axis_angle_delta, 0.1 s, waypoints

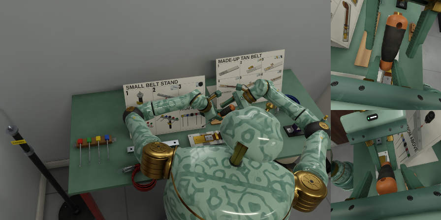R 488 -4 195, -27 65 -71, 92 39 0, 65. L 478 22 164, 26 -62 -74, -93 -38 -1, 26. Base. Camera -340 147 1188, 61 11 -79, 21 -98 3

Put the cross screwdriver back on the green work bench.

right position: 0.2 -0.4 0.4; rotation: -0.84 -0.41 -0.36 0.7; gripper: 6.4
left position: 0.0 0.0 0.0; rotation: -0.95 -0.17 -0.26 0.8; gripper: 0.0
base: 0.0 0.0 0.0
